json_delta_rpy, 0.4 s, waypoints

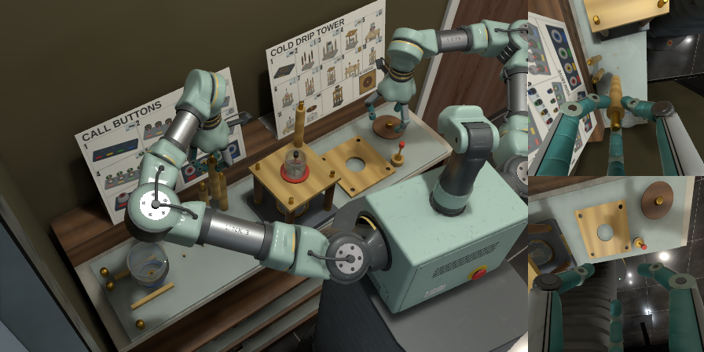R 418 -159 265, 0 0 -100, -52 -86 0, 70, tips 0 -43 147, 37 22 146, -37 21 146. L 414 344 324, 1 0 -100, -86 -52 -1, 18, tips 0 16 145, 15 -8 145, -15 -9 146. Base. Camera -392 571 1345, 56 -25 -79, -41 -91 0

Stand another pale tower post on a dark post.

{"right": {"position": {"x": 0.0, "y": -0.3, "z": 0.0}, "rotation": {"roll": 0.3, "pitch": -0.3, "yaw": 0.0}, "grip": 0.50, "thumb": {"thumb_x": 0.0, "thumb_y": -0.2, "thumb_z": -0.9}, "index": {"index_x": -0.2, "index_y": -0.1, "index_z": 0.0}, "middle": {"middle_x": -0.3, "middle_y": 0.1, "middle_z": 0.0}}, "left": {"position": {"x": -71.3, "y": -110.5, "z": 40.0}, "rotation": {"roll": 0.1, "pitch": 0.7, "yaw": 0.1}, "thumb": {"thumb_x": 0.0, "thumb_y": -25.4, "thumb_z": -15.7}, "index": {"index_x": -32.3, "index_y": 18.1, "index_z": -25.9}, "middle": {"middle_x": 32.8, "middle_y": 18.7, "middle_z": -26.9}}, "base": {"forward": 0.4, "left": -0.1, "turn_left": 0.0}}
